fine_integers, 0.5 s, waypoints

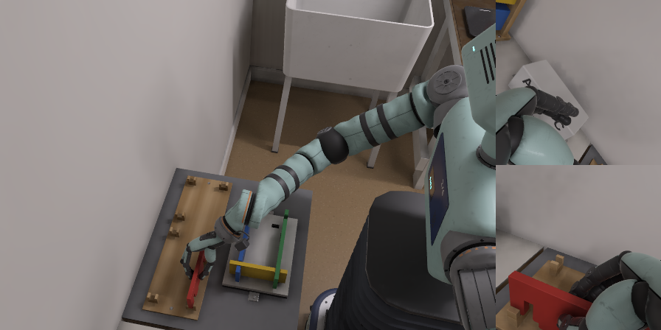R 551 153 55, -2 57 -82, 100 4 0, 9, tips 14 31 103, 19 52 105, 4 52 103. L 399 383 264, 65 -74 -15, -63 -64 44, 81, tips 13 10 103, 18 -89 104, 3 -89 105. Base. Camera 375 611 1032, 11 -63 -77, -98 -21 4
55093,15262,5540,-18391,-19086,-5718,864,1398,3096,10265,1879,5207,10472,376,5232,10331,39929,38273,26411,18817,-3742,13160,8060,1267,1028,10333,1784,-8897,10428,341,-8946,10526,0,0,0

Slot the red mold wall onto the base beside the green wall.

55096,15263,5544,-18391,-19087,-5718,0,1542,4560,9746,1779,4517,10230,426,4303,9830,39921,38266,26415,18823,-3745,13158,8060,1267,1025,10334,1784,-8896,10429,341,-8945,10527,-13,0,0
